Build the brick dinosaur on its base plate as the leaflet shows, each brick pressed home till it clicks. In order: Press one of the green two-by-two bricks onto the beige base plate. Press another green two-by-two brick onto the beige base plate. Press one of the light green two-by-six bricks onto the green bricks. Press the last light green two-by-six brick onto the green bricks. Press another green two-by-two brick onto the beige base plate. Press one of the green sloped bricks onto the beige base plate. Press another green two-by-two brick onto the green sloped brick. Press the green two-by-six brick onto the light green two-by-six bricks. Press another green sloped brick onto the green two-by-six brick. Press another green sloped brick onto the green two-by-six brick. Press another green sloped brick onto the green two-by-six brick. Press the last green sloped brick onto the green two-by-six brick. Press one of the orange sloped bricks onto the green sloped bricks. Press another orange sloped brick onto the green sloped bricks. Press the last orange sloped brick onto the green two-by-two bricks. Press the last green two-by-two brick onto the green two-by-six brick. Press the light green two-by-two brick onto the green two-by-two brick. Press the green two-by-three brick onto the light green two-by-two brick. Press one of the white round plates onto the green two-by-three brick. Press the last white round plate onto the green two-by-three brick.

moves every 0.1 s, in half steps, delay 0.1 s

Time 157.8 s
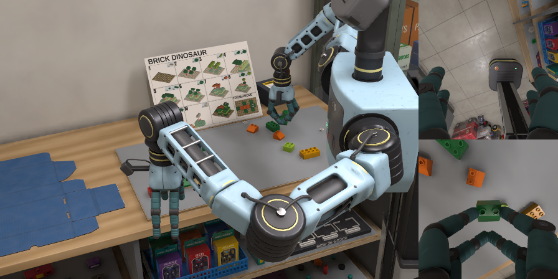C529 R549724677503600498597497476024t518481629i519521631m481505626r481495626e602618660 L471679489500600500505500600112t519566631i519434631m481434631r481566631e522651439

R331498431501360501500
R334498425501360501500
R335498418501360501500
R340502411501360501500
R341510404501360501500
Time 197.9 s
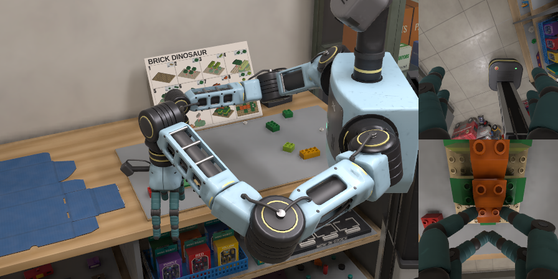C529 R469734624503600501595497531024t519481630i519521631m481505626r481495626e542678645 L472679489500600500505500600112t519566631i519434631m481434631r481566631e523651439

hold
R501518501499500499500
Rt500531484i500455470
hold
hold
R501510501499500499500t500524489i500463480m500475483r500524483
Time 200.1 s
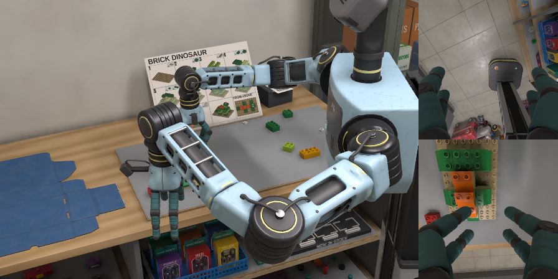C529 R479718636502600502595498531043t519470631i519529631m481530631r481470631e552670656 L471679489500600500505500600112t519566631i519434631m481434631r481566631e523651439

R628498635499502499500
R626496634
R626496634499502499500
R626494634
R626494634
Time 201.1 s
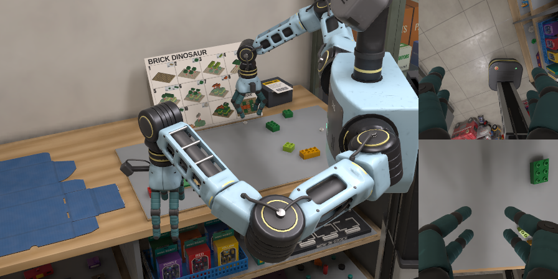C529 R527718689501600500596499529043t519470631i519530631m481530631r481470631e589625665 L471679489500600500505500600112t519566631i519434631m481434631r481566631e523652439

R628508635500502500500
R626528634
R625552633501502501500
R616576621
R602586607
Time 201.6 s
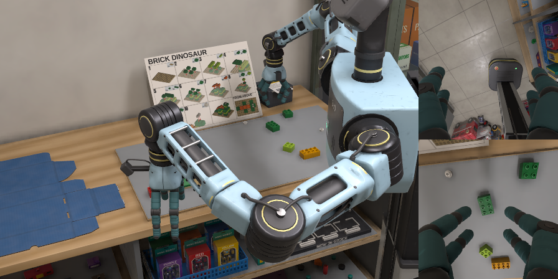C529 R551722716500600499596501527043t519470631i519530631m481530631r481470631e592627666 L471679489500600500505500600112t519566631i519434631m481434631r481566631e522652439

R576580577
R549564550
R525540523
hold
hold
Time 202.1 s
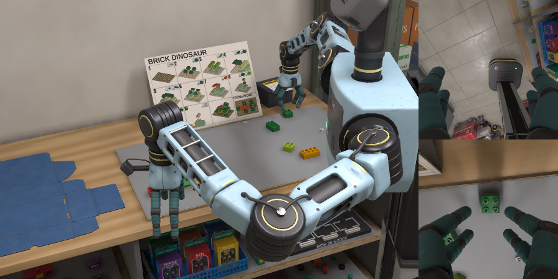C529 R565736732499600499596501527043t519470631i519530631m481530631r481470631e586643668 L471679489500600500505500600112t519566631i519434631m481434631r481566631e523652439

hold
R501502499
hold
hold
R503512494
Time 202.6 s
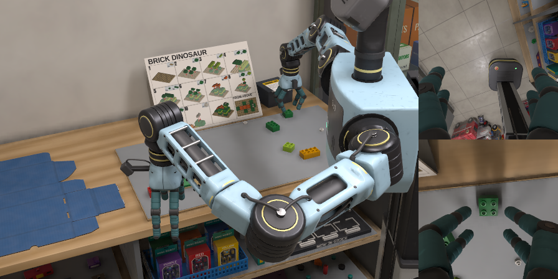C529 R566737732500600500596500527043t519470631i519530631m481530631r481470631e585645668 L471679489500600500505500600112t519566631i519434631m481434631r481566631e522652439

R504524490t500501500m500498500r500501500
R504534490501498499500t500505499i500494499m500492498r500507499
R504538493t500504500i500496501m500496500r500504500
R503530494t500510497i500485497m500485496r500515496
R503520497500500500500t500501500i500499500m500499500r500501500
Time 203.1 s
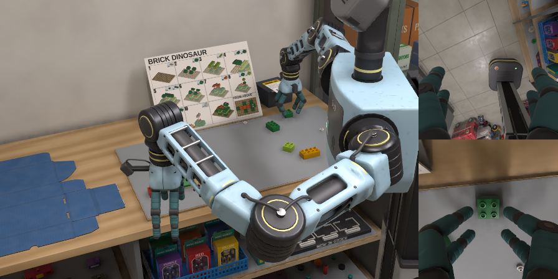C529 R566742732500600500596500528037t519473631i519527630m481526631r481474631e584647668 L471679489500600500505500600112t519566631i519434631m481434631r481566631e523652439

Ri500502500m500502500r500498500
R501504499t499496502r500494502
Ri500503501m500504501
Rt500505501i500495501m500495501r500505501
Rt500513499i500489500m500489500r500512500
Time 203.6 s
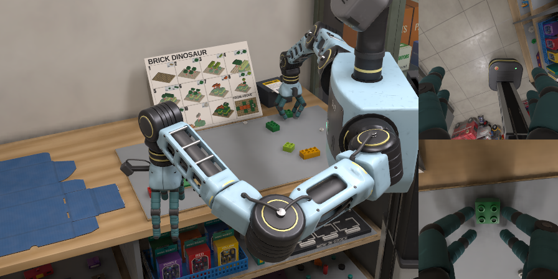C529 R566745732500600500596500528036t518474631i519526631m481525631r481474631e583649668 L471679489500600500505500600112t519566631i519434631m481434631r481566631e523652439

Rt500512499i500488500m500489500
Rt500509497i500487496m500488496r500513496
Rt500520490i500468484m500474486r500526485
R503500497t500530482i500454468m500463473r500537472
Rt500531482i500454468r500531476
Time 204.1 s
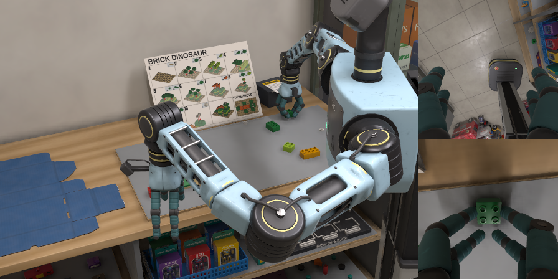C529 R566745732500600500596500528026t518480631i519522632m481509628r481491628e583650668 L471679489500600500505500600112t519566631i519434631m481434631r481566631e523652439

Rt500533482i500453466m500471478r500528478
Rt500532484m500472479r500528479
Ri500453467
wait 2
R500488497
R497476494500504500500
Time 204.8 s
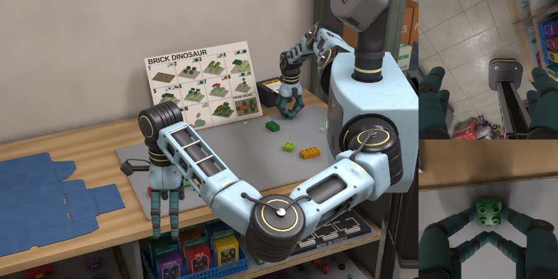C529 R566745731500600500596500528024t518481630i519521631m481505625r481496625e583649668 L471679489500600500505500600112t519566631i519434631m481434631r481566631e522652439

R479454481500520500500
R456434464500540500500
R418416440500568500500
R388404420499594499500
R362398403499614499500
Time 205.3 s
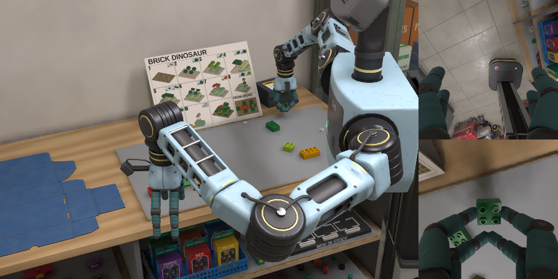C529 R558735726501600500600499505024t518481630i519521631m481505625r481496625e587640668 L472679489500600500505500600112t519566631i519434631m481434631r481566631e523652439

R348400394499626499500e500458494
R343410388499632499500e490484499
R341426387499634499500
R341448387499636499500
R341470387499636501500
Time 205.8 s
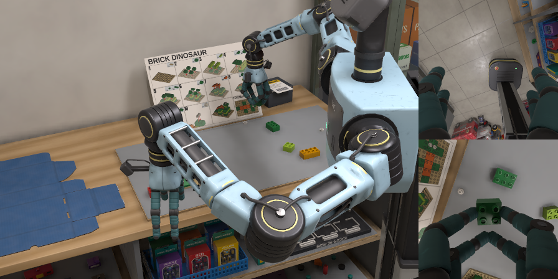C529 R529718705502600499569498428024t518481630i519521631m481505625r481496625e588632667 L471679489500600500505500600112t519566631i519434631m481434631r481566631e522651439

R341486387499636501500
R341494387499636501500i500453466
R341496387499638501500
R340498385499638501500e373624462
R340500383499636501500
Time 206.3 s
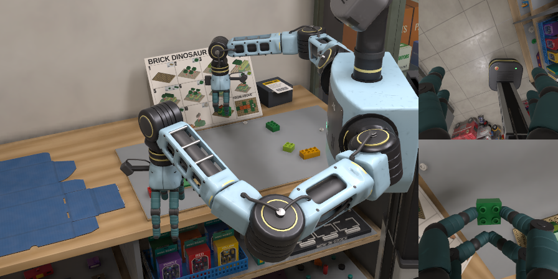C529 R498715684500600498485498401024t518481630i519521631m481505625r481496625e574651668 L471679489500600500505500600112t519566631i519434631m481434631r481566631e522651439

R340502383499634501500
R345514386500628503500
R358526393500620503500
R389542413501594501500
R423550436501568501500
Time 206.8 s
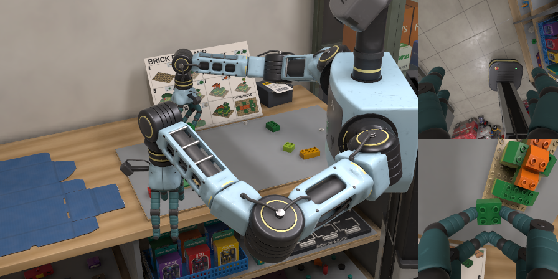C529 R470717665498600497418497442024t518481630i519521631m481505625r481496625e547667655 L471679489500600500505500600112t519566631i519434631m481434631r481566631e523651439

R456548461501538501500
R480540480
hold
hold
Rt500531485i500453465
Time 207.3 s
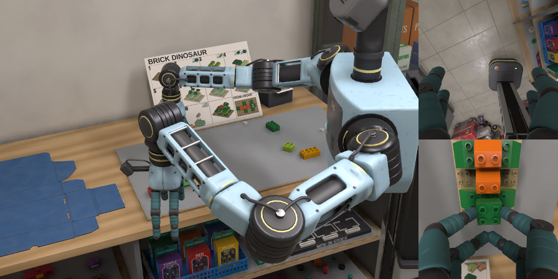C529 R460726656497600499405497469024t518481630i519521631m481505625r481496625e537670646 L471679489500600500505500600112t519566631i519434631m481434631r481566631e523651439

hold
hold
hold
R506502494500502503500
R509504492499502504500
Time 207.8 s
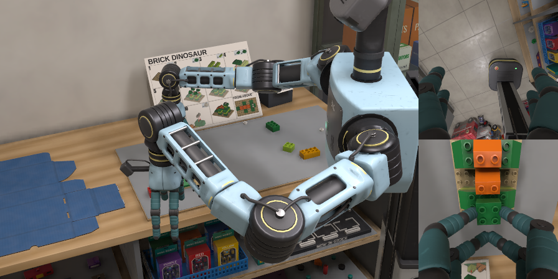C529 R459726656497600499405497469024t518480630i519521631m481505625r481496625e537670646 L471679489500600500505500600112t519566631i519434631m481434631r481566631e523651439

R507506490499502504500
R507506490
R506506492
R503506494
R503508497
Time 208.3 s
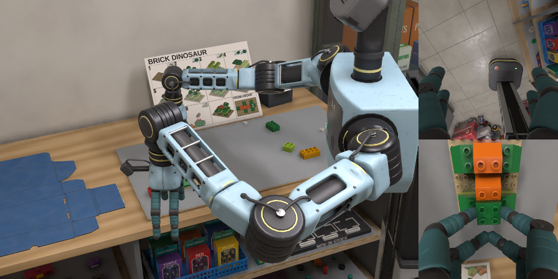C529 R460728655495600498405495470024t518480630i519521631m481505625r481496625e540671647 L471679489500600500505500600112t519566631i519434631m481434631r481566631e523651439

R503510497
R503514500
R503518500
R503520500
R501522501
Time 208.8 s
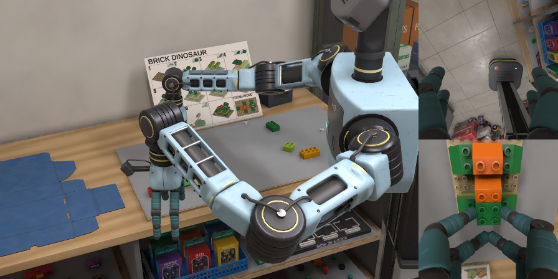C529 R460729655495600498405494470024t518480630i519521631m481505625r481496625e539672646 L472679489500600500505500600112t519566631i519434631m481434631r481566631e523651439

hold
hold
Rt500533483i500454468
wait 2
R503510500501500501500t500518493i500473488m500484491r500516491
R501504499t500499500i500499500m500501500r500501500
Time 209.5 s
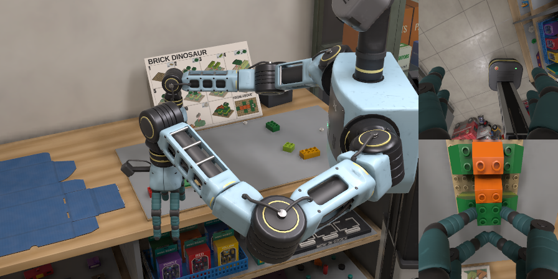C529 R460730655495600497405494470024t518481630i519521631m481505625r481496625e539672646 L472679489500600500505500600112t519566631i519434631m481434631r481566631e522651439

R501502499500502500500t500497500i500502500m500502500r500498500
R501500499t500496500i500504500m500504500r500496500
Rt500491501i500508500m500513502r500486502
R504496499501500501500t500489502i500508500m500516504r500483504
R504490499t501489501i500504500m500516504r500483504
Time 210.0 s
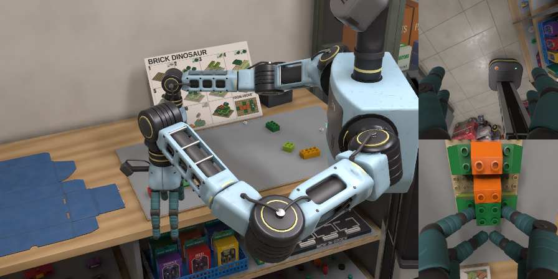C529 R460730655495600497405494471032t518477630i519526631m481510626r481491626e539672646 L471679489500600500505500600112t519566631i519434631m481434631r481566631e523651439

R506480500t501490501m500512503r500488503
R503464500t501500500i500499500r500492502
R506452500t500503500i500500499m500506501r500494501
R518448502500496500500i500501500
R540450506500492500500i500501500
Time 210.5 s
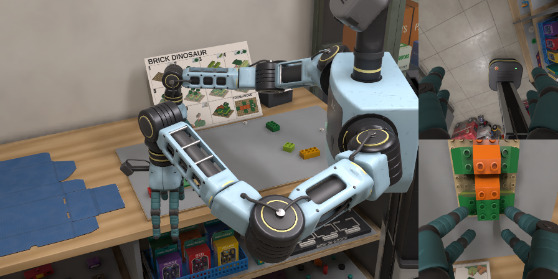C529 R460725655494600497405494471046t519468631i519529631m481527631r481473631e540671648 L471679489500600500505500600112t519566631i519434631m481434631r481566631e523651439

R579462515501484499500
R620478525500474497500
R655490532500466497500
R679496537501462496500
R689496536501458496500
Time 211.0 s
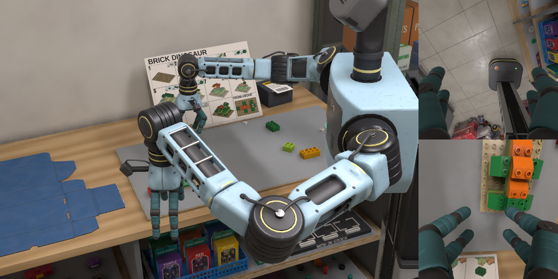C529 R472719657494600498408494462045t519469631i519530631m481530631r481471631e556668659 L471679489500600500505500600112t519566631i519434631m481434631r481566631e523651439

R693496531501458493500
R694494529501456493500e613266509
R694494529500458494500e591276475
R695498533500458494500
R696506537499460496500
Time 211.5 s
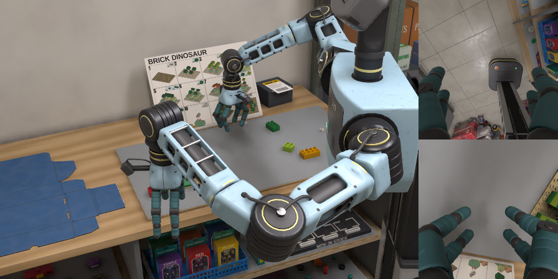C529 R512719666497600500424497435045t519469631i519530631m481530631r481470631e584632667 L472679489500600500505500600112t519566631i519434631m481434631r481566631e523651439

R689526538500462494500
R675550535500466497500
R638572527500472497500
R599584518501480499500
R558578510
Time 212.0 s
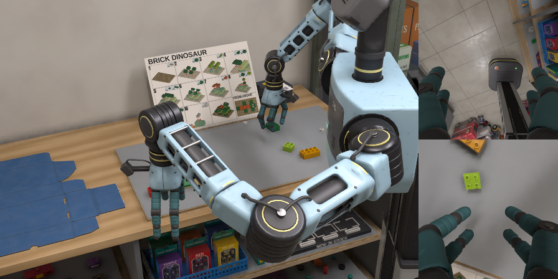C529 R546725673498600499443498418045t519469631i519530631m481530631r481470631e596613659 L472679489500600500505500600112t519566631i519434631m481434631r481566631e522651439

R530564504
R514540500501498499500
hold
hold
hold
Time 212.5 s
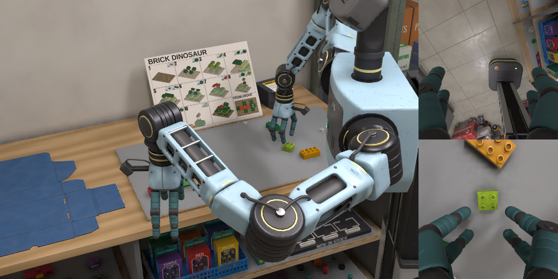C529 R553737674499600499447499415045t519469631i519530631m481530631r481470631e593617662 L471679489500600500505500600112t519566631i519434631m481434631r481566631e522651439

hold
hold
R504512496501498499500
R506524494t500501500i500499500m500499500r500501500
R506536494t500506499i500491498m500491498r500509498
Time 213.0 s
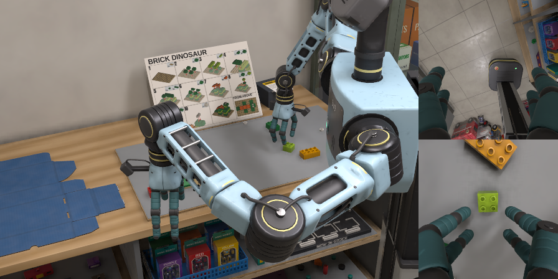C529 R554738674500600500447500415045t519469631i519530631m481530631r481470631e593618662 L471679489500600500505500600112t519566631i519434631m481434631r481566631e522651439

R504538496t500504500i500496500m500496500r500504500
R503530497t500510498i500485497m500485497r500515497
R503520497t500500501i500500501m500500501r500500501
Rt500499501m500502501r500498501
Rt500497501i500505501
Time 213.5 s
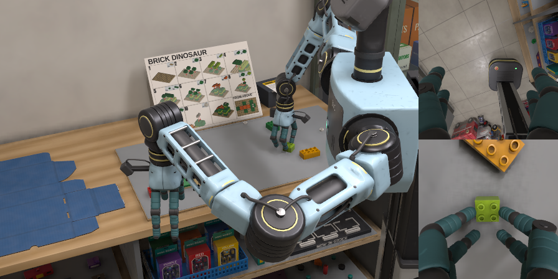C529 R554744674500600500448500415030t519476631i519522630m481521630r481479630e590622664 L471679489500600500505500600112t519566631i519434631m481434631r481566631e522651439

hold
Rt500507500i500494500m500494500r500506500
Rt500506499i500495499m500495499r500505499
Rt500514496i500479493m500479493r500521493
Rt500500499i500501500m500495500r500505500
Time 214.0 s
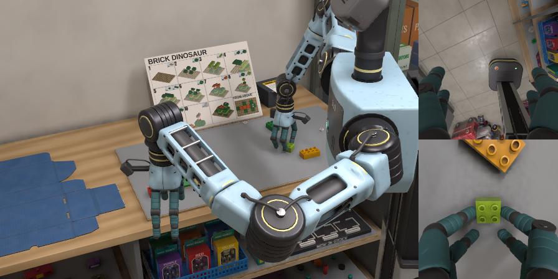C529 R554745674500600500448500415028t519478631i519523631m481521631r481480631e590622664 L471679489500600500505500600112t519566631i519434631m481434631r481566631e522651439

Rt500499500i500501500m500497501r500503501
Rt500500501i500499500m500503502
Rt500514495i500478492m500484493r500516493
Rt500526488i500462480m500467479r500533479
Rt500532482i500454470m500461470r500539469
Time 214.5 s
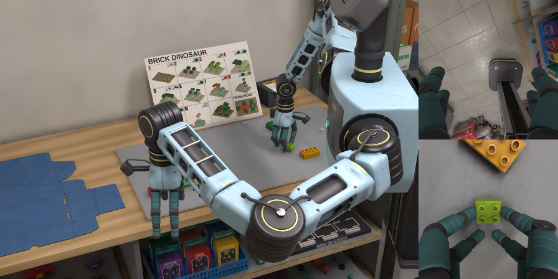C529 R554745674500600500448500415026t519479630i519522631m481508628r481492628e590622664 L471679489500600500505500600112t519566631i519434631m481434631r481566631e522651439

Rt500530484m500470476r500531475
Rt500530484i500454469m500469476
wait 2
R500482497500498500500e510494496
R494460497500496500500
R475426491500480500500
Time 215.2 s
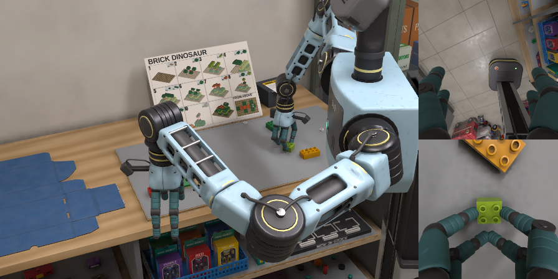C529 R554745674500600500448500415024t519481629i519522631m481505626r481495626e590622664 L471679489500600500505500600112t519566631i519434631m481434631r481566631e522651439

R448396481500460500500
R406372469500428500500
R369358458499398499500
R339358451497376500500
R324368446497364500500
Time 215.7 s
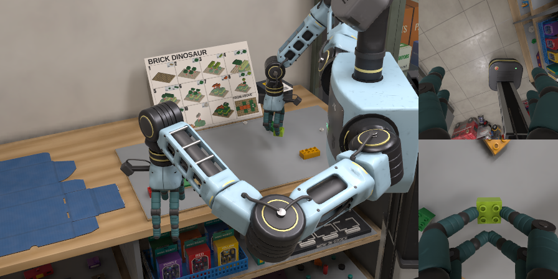C529 R542725670500600501477501403024t519481629i519522631m481505626r481495626e594615661 L472679489500600500505500600112t519566631i519434631m481434631r481566631e522651439

R317396445497358500500e430622549
R314428442497358500500
R318460446497360500500e368744526
R322486448497364500500e336740484
R321516443497364500500
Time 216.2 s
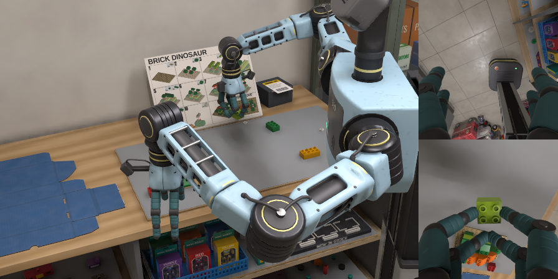C529 R510707660502600500559499419024t519481629i519522631m481505626r481495626e581640668 L471679489500600500505500600112t519566631i519434631m481434631r481566631e523651439

R320538436500362500500
R327558432503368500500
R345570439504380501500
R384566454504408501500t500529485i500453468
R425556470503438503500
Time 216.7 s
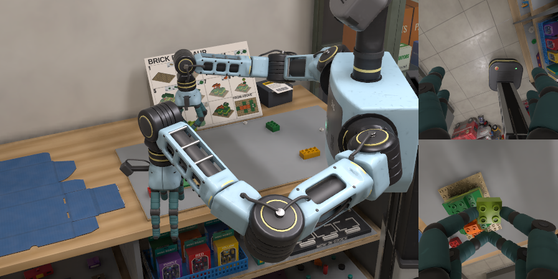C529 R472714649504600499600496504024t519481629i519522631m481505626r481495626e547668654 L471679489500600500505500600112t519566631i519434631m481434631r481566631e523651439

R462536484
hold
R497508497503494503500
R500502497
hold
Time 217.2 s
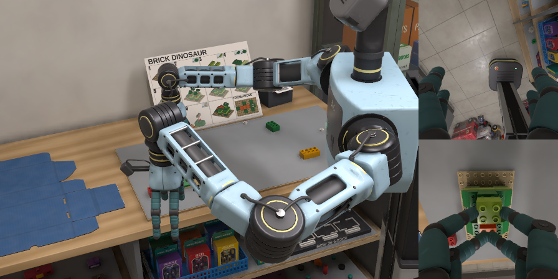C529 R463721646504600500595496530024t519481629i519522631m481505626r481495626e538669646 L471679489500600500505500600112t519566631i519434631m481434631r481566631e523651439

R501500499501500501500
hold
hold
R503502500500500500500
R503506503499500499500
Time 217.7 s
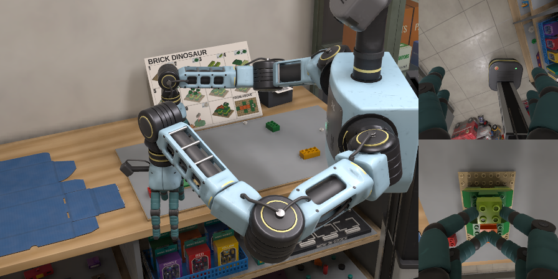C529 R462722646503600502595497531024t519481629i519522631m481505626r481495626e538669647 L471679489500600500505500600112t519566631i519434631m481434631r481566631e523651439

R501508501
R503508500
R503508500
R504510499
R503514500
